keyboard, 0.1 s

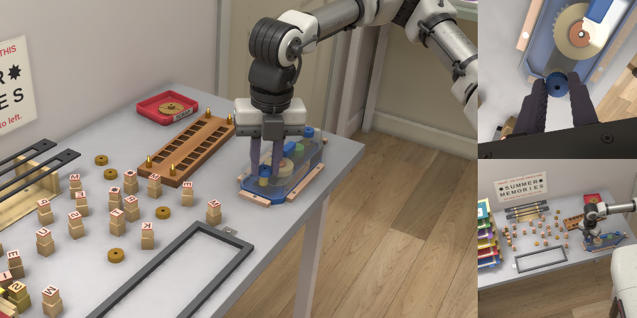R 72 545 848, 0 100 0, 99 0 11, 23. Camera 602, 3 53 85, 100 -5 0

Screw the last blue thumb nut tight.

> e11 x9
